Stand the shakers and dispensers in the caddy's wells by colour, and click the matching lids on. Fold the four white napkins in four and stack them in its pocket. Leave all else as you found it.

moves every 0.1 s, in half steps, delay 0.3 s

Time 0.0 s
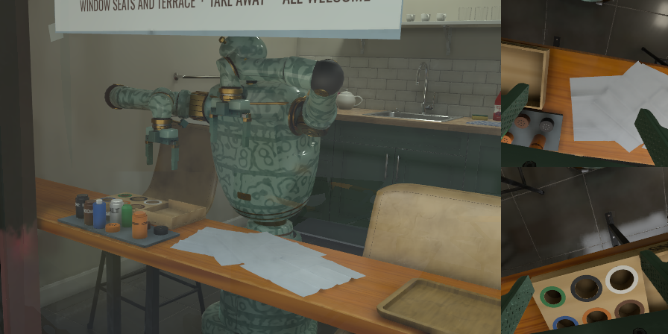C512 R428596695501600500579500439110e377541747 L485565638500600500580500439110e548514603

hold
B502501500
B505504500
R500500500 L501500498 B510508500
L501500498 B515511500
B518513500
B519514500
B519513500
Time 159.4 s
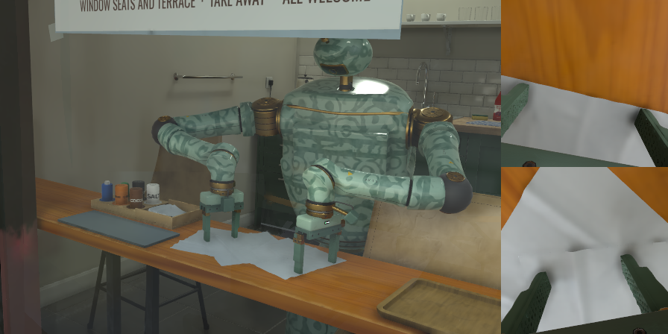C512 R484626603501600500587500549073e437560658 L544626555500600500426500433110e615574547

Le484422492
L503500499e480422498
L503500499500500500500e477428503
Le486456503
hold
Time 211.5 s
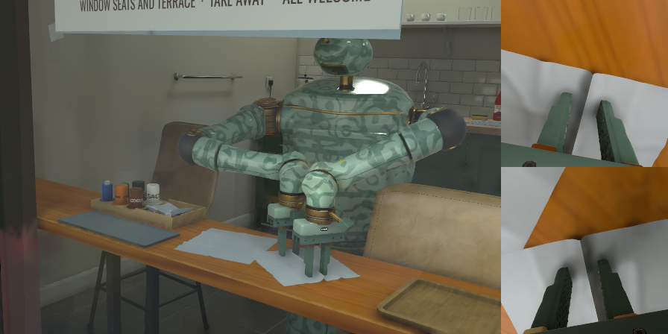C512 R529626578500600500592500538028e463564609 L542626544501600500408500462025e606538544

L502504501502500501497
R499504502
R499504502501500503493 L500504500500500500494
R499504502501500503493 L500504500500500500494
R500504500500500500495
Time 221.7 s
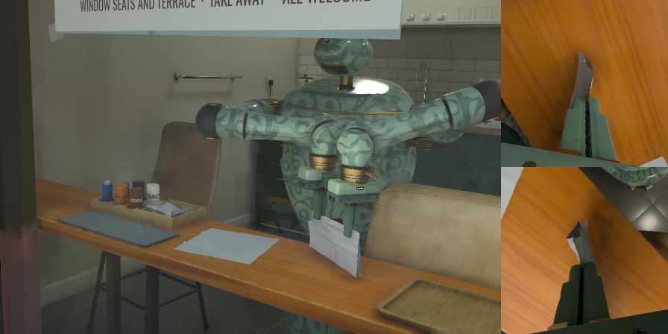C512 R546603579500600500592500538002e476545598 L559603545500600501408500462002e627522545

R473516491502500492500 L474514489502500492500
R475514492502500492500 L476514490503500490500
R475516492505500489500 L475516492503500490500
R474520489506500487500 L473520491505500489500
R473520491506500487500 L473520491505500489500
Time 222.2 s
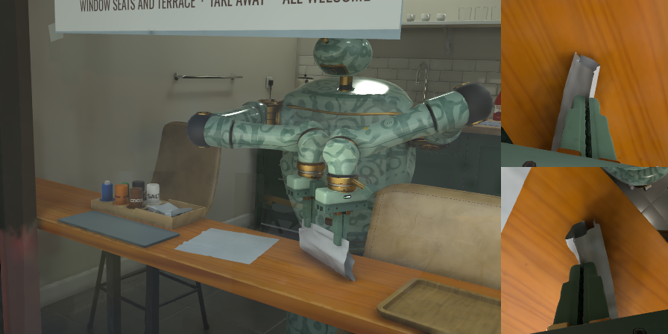C512 R540608577506600502592494538002e469552602 L553607543506600502408507462002e617525545

R475520492505500489500 L476520490505500489500
R476520493506500487500 L477518491506500487500
R479520492507500485500 L479518492505500484500
R478520494505500484500 L477520491505500484500
R479520492505500484500 L477520491504500486500e452544513
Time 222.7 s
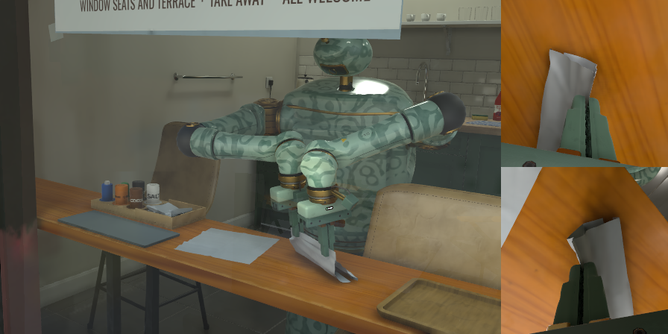C512 R534612574516598506591483538002e463558608 L547613540516598507409518462002e605530546

R481518493507500485500 L481518493504500486500e457548514
R484516495507500485500 L484516495506500487500e453544516
R486516496507500485500 L484516495506500487500e452540522
R484514495506500487500 L483514494504500486500e447542529
R486512496504500486500 L485512493504500486500e447542533
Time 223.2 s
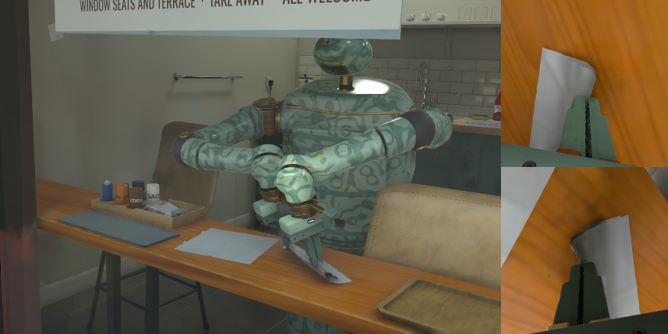C512 R528618571530595513587467536002e458566614 L542618538530595513413533464002e591540549

R488512497504500486500 L489512495504500486500e448544539
R490510497506500487500 L487512494504502486500e440552553
R492510498505500489500 L490510497505502489500e436552564
R494506499502502492500 L496504500501500494500e458532542
Le487510513
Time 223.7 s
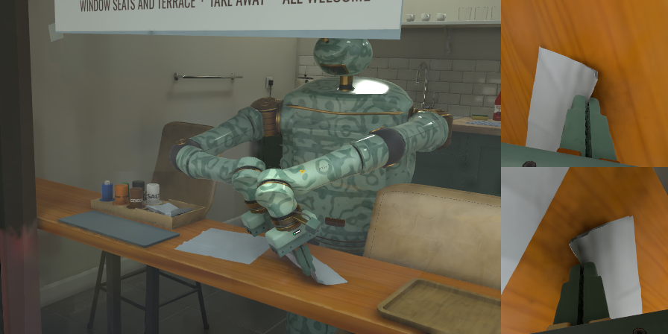C512 R524622570542589517582455535002e457571618 L538622536542589518418546466002e578551558

R502500501500500500500 L502500501
R502500501
hold
hold
hold
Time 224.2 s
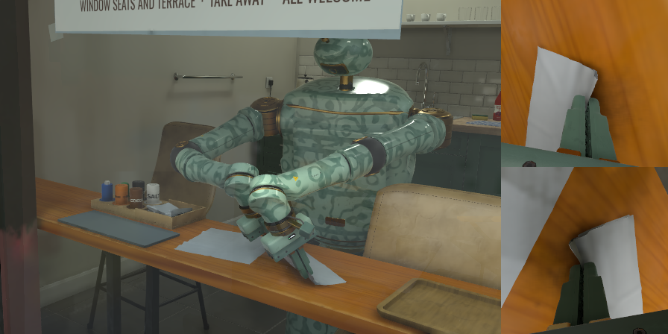C512 R523623569546587519580450533002e456573620 L537623536546587519420550467002e570558566

R499498502499500502520 L500498500500500500520
R497496501500500504522 L497496501498500503522
R494492499498500508500 L494494499498500508500
R493490496495500511500 L493490496495500511500
R489488495494500513500 L490488497494500513500
R489484495493500515510 L488484497495500516510e534482467
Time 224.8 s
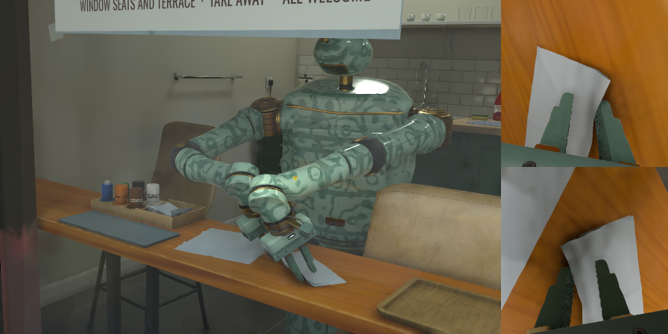C512 R523622569544588518581452534024e456572619 L536622536545588518419548466024e572557563

R484470495491500523500 L484468495491500523500
R484454492490498529503 L485454491489500530503
R495454497488494528500 L499452490490500529500
R505464503488490523503 L513460489492500525500
R509470505489488522500 L521466489492500521500
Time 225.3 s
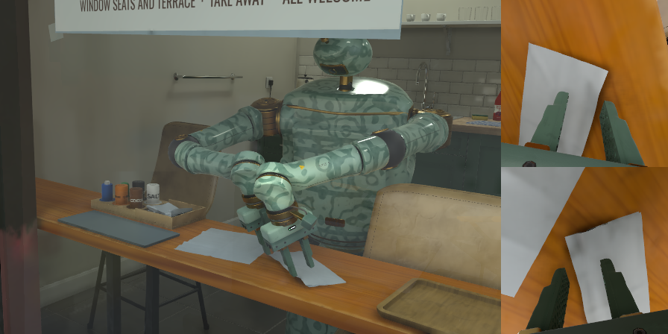C512 R520619568532594513587466536034e455567617 L533619534532594513414535464034e580551556

R511470505491488523500 L522466490492500521505
R511470505491488523500 L522466490492500521500
R512472503491486518500 L526466488493498519505
R513482498494478510500 L548472487497492512500
R514492492498470503503 L574476486500486504504
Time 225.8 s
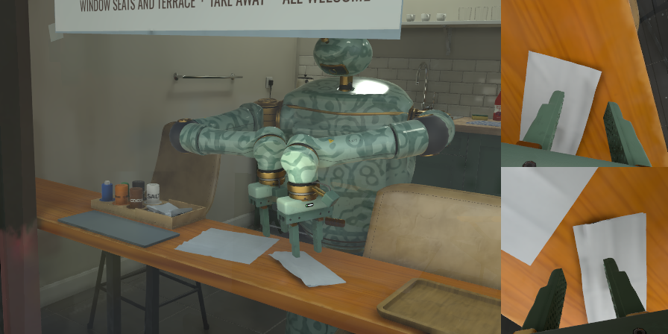C512 R520609568509600504588490546040e458555612 L536608531510599503408510462042e600542546

R515500490500466500500e514518488 L585478486500484500500
R515500490500466500500e512520491 L587478485501484498505
R514500492500466500500 L587476485501482498500
R515498490500466500500 L587476485501482498504
R515500490500466500500 L589478484501484498500
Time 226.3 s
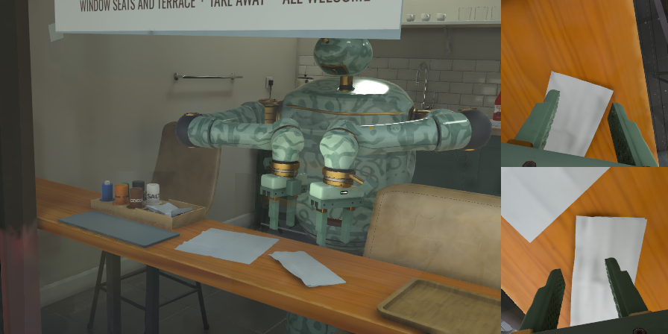C512 R523605567500600500576500565043e462553607 L551601528499600499411499454051e621537542

R515500490500466500500 L582480484501484498500
R513500489500466500500 L552486492
R514498492500466500500
R512500491498466499500
R513500489498464499500 L500500500
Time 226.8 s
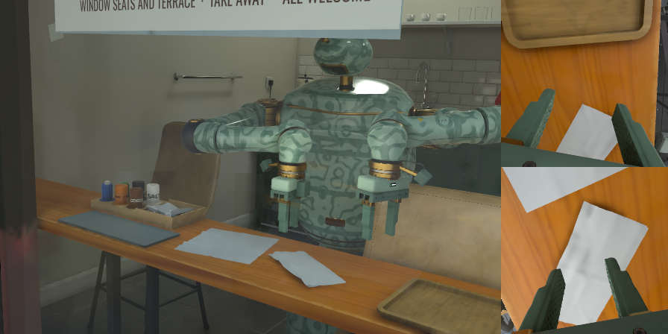C512 R527605564500600500552500586043e466556604 L574595523499600499420499441060e643534545

R515500490500466500500
R515500490500466500503
R514498492500466500500e517518492
R512498491500466500500 Le497492501
R513500489500466500500
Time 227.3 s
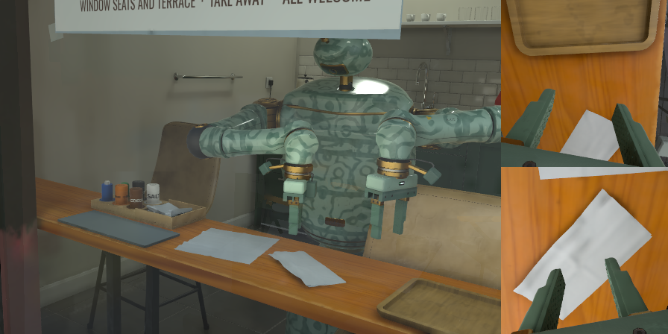C512 R532605561500600500518500598043e471559601 L576594523500600500420500440060e644533545

R515500490498466499500
R514500492498466499500
R515500490500466500500
R513498489499468502500
R514498492500470500500
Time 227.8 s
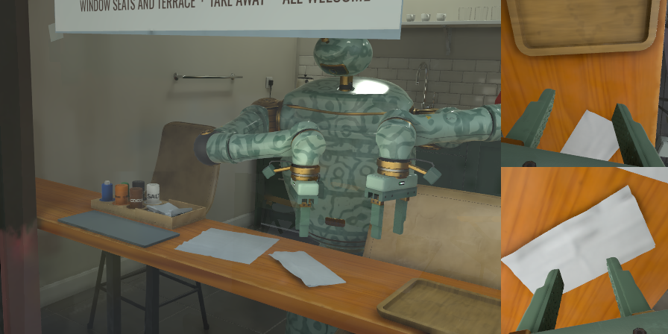C512 R535605559501600500489500599046e475562600 L576594523500600500420500440060e644532545

R508500495498480499500
hold
hold
hold
R497522501
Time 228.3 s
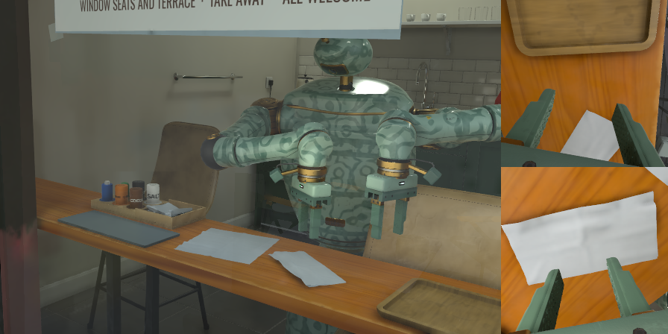C512 R538605556500600500462500592046e480565598 L576594523500600500420500440060e644532545

R494546499
R492554498502500501500
R494554499e508546514
R494554499
R494552499
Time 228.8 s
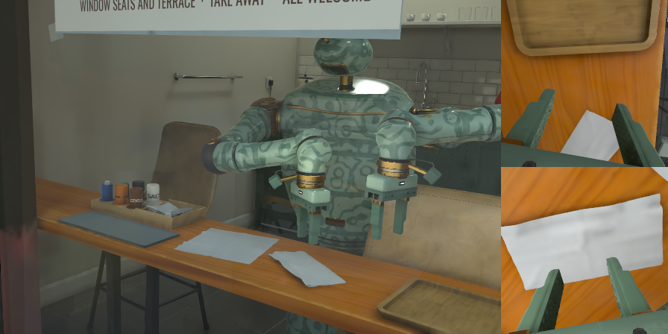C512 R537612556501600500462500592046e480571599 L576594523500600500420500440060e644532545

R496538500
R497522501
R500514500
R502512501
R501508503
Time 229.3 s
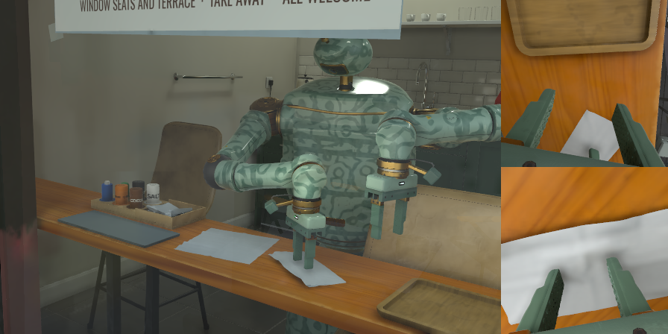C512 R536624555501600500461500592046e481580603 L576594523500600500420500440060e644532545

R501506503
hold
hold
hold
R501506503502500501490
hold
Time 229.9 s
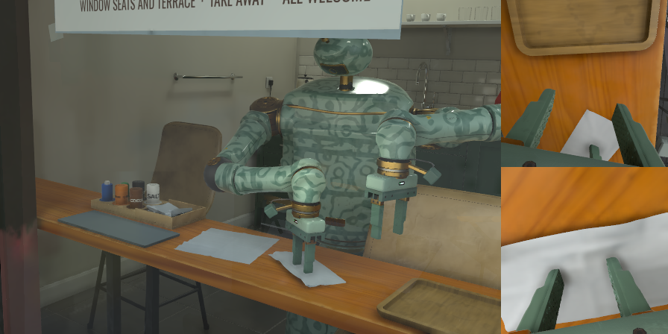C512 R536626555501600499462501592046e482581603 L576594523500600500420500440060e644532545

hold
R499504502500500500497
hold
hold
R501504503502500501490
hold
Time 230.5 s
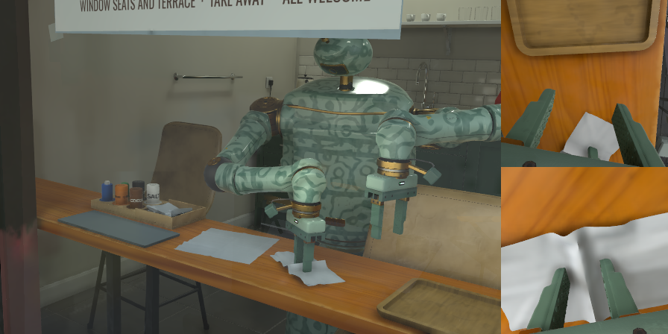C512 R536626555500600499462501592033e482581603 L576594523500600500420500440060e644532545

hold
R499504502500500500490
hold
R499504502502500501497
hold
